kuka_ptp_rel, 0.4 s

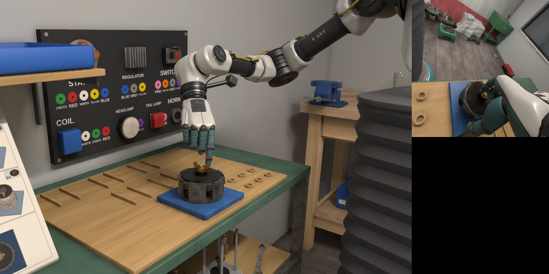R joints 1 55 106 85 -77 -52, 391 -364 112, 0 0 -100, 43 90 0, 48, tips 15 2 124, 17 86 126, 6 43 74, -10 40 66, -22 39 59. Torso joints 437. Base. Camera 904 331 405, -57 -77 -27, -80 60 1

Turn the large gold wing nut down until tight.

PTP_REL {A1 5.68, A2 -5.12, A3 -4.54, A4 -3.56, A5 -5.39, A6 -1.77}
GRIP(53.7)
SET_index({index_x -1.6, index_y 5.2, index_z -1.1})
